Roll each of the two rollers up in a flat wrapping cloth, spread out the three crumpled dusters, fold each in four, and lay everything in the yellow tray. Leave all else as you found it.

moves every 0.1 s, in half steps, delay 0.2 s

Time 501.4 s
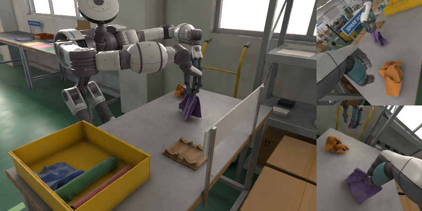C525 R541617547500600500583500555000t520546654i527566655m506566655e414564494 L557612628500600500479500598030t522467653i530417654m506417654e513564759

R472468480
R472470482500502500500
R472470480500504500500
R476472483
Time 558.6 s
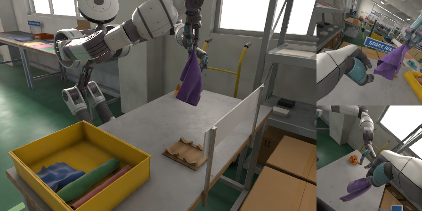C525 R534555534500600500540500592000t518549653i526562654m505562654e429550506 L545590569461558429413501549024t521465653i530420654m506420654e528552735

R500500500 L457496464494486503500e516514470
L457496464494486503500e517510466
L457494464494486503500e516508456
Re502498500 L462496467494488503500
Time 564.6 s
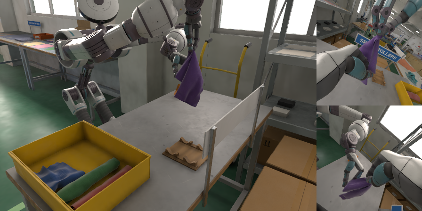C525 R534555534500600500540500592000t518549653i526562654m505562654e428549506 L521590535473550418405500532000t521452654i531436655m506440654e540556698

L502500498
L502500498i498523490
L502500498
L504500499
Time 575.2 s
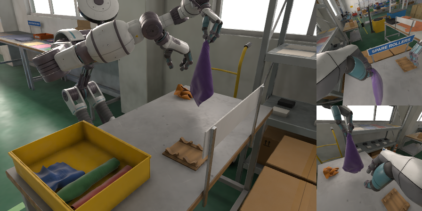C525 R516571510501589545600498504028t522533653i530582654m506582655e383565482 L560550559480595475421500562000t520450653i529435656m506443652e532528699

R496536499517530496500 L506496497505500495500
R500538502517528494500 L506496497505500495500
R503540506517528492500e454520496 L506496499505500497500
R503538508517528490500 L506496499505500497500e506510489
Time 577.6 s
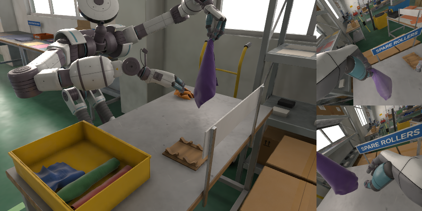C525 R518597514556558560573500432028t522533653i530582654m506582655e355582479 L565547558489598486421500562000t520450653i529435656m506443652e532525691

hold
hold
hold
hold
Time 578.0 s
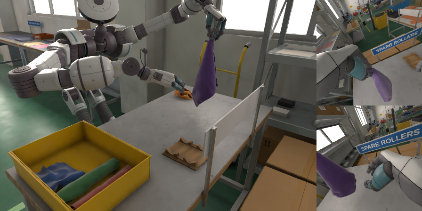C525 R518597514556558560573500432028t522533653i530582654m506582655e355582479 L565547558489598486421500562000t520450653i529435656m506443652e532525691

hold
hold
hold
hold
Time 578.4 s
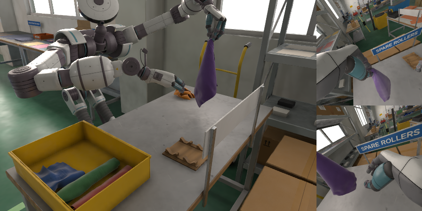C525 R518597514556558560573500432028t522533653i530582654m506582655e355582479 L565547558489598486421500562000t520450653i529435656m506443652e532525691

hold
hold
hold
hold
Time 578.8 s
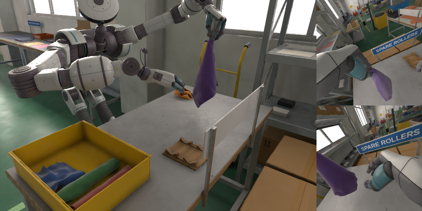C525 R518597514556558560573500432028t522533653i530582654m506582655e355582479 L565547558489598486421500562000t520450653i529435656m506443652e532525691

hold
hold
hold
hold
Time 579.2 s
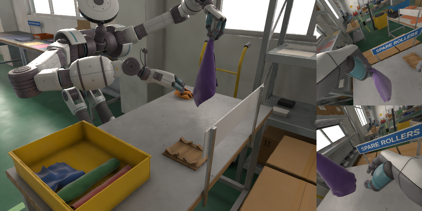C525 R518597514556558560573500432028t522533653i530582654m506582655e355582479 L565547558489598486421500562000t520450653i529435656m506443652e532525691

hold
hold
hold
hold
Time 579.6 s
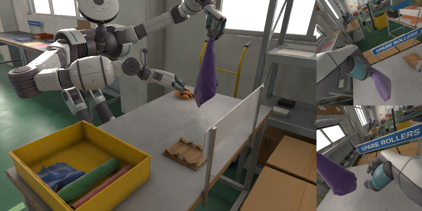C525 R518597514556558560573500432028t522533653i530582654m506582655e355582479 L565547558489598486421500562000t520450653i529435656m506443652e532525691

hold
hold
hold
hold
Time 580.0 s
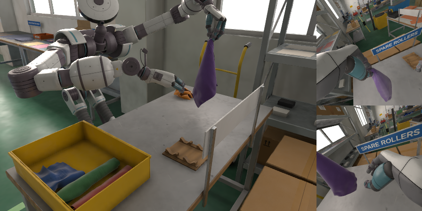C525 R518597514556558560573500432028t522533653i530582654m506582655e355582479 L565547558489598486421500562000t520450653i529435656m506443652e532525691

hold
hold
hold
hold
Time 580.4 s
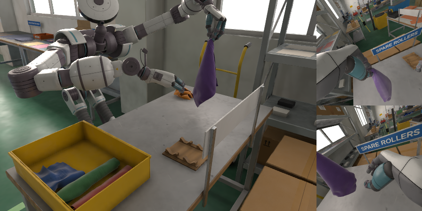C525 R518597514556558560573500432028t522533653i530582654m506582655e355582479 L565547558489598486421500562000t520450653i529435656m506443652e532525691

hold
hold
hold
hold
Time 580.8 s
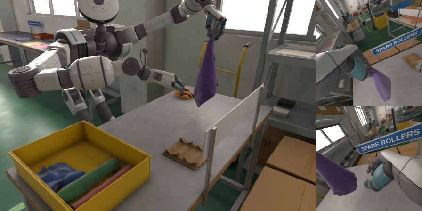C525 R518597514556558560573500432028t522533653i530582654m506582655e355582479 L565547558489598486421500562000t520450653i529435656m506443652e532525691

hold
hold
hold
hold
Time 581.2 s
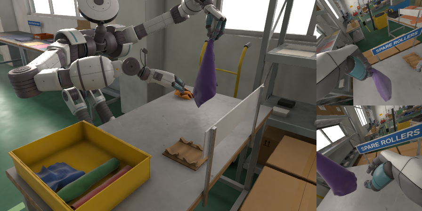C525 R518597514556558560573500432028t522533653i530582654m506582655e355582479 L565547558489598486421500562000t520450653i529435656m506443652e532525691

hold
hold
hold
hold
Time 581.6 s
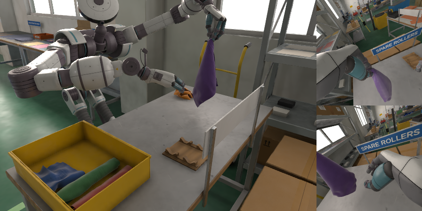C525 R518597514556558560573500432028t522533653i530582654m506582655e355582479 L565547558489598486421500562000t520450653i529435656m506443652e532525691

hold
hold
hold
hold
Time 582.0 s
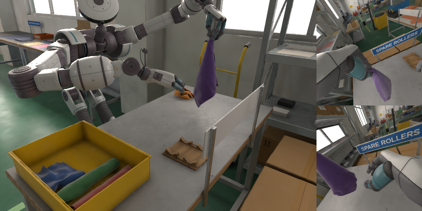C525 R518597514556558560573500432028t522533653i530582654m506582655e355582479 L565547558489598486421500562000t520450653i529435656m506443652e532525691

hold
hold
hold
hold
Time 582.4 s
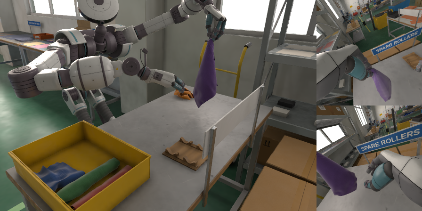C525 R518597514556558560573500432028t522533653i530582654m506582655e355582479 L565547558489598486421500562000t520450653i529435656m506443652e532525691

hold
hold
hold
L500500500500506500500
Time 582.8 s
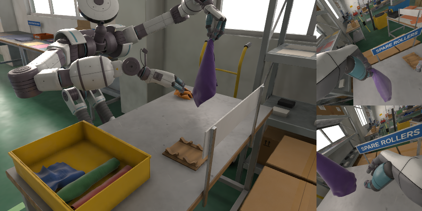C525 R518597514556558560573500432028t522533653i530582654m506582655e355582479 L565547558489598486421500562000t520450653i529435656m506443652e532525691

L498500500500512500500
L500500500500520500500
L500500500500524500500
L500500498500528500500
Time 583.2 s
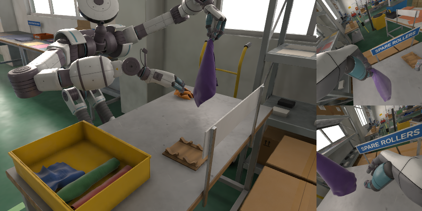C525 R518597514556558560573500432028t522533653i530582654m506582655e355582479 L565547558489598487424500565000t520450653i529435656m506443652e532526692

L498500498500530500500
L498500500500530500500e507516495
L498500500500530502500
L498500500500532502500
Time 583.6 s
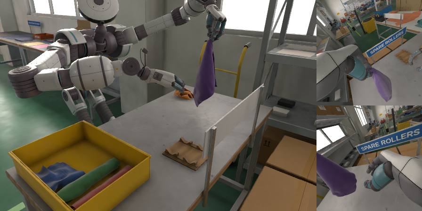C525 R518597514556558560573500432028t522533653i530582654m506582655e355582479 L565547558487599490438500578000t520450653i529435656m506443652e534529691

L498502498500532502500e506516487
L500500498498530500500
L498500498500530500500
R500500500 L496500499500532500500
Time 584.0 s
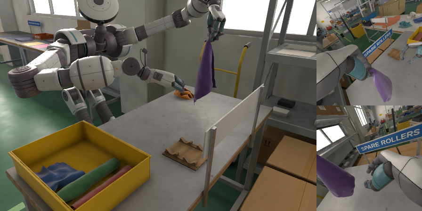C525 R518597514556558560573500432028t522533653i530582654m506582655e355582479 L564547558484599493457500590000t520450653i529435655m506443652e535533689

L496498497500532502500
L498500498500530502500e501504478
L500500498500530500500
L498500500500530500500
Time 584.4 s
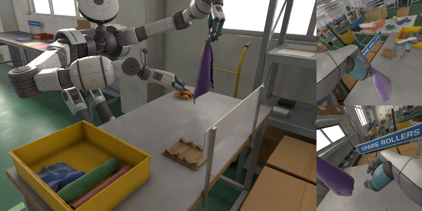C525 R518597514556558560573500432028t522533653i530582654m506582655e355582479 L564547557483599496478500598000t519450653i529435655m506443652e537536685

L498500500502530500500
L498500498500532500500
L498500498500532500500
L498500498500530502500
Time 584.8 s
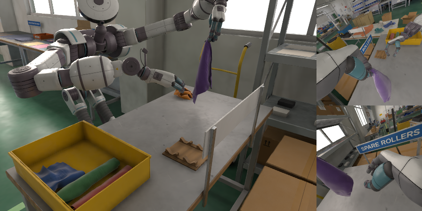C525 R518597514556558560573500432028t522533653i530582654m506582655e355582479 L564547557483599499497500600000t519450653i529435655m506443652e537537679

L498498498502530502500
L496500497502530500500
L496502497502532500500e491496460
L496500499500532500500
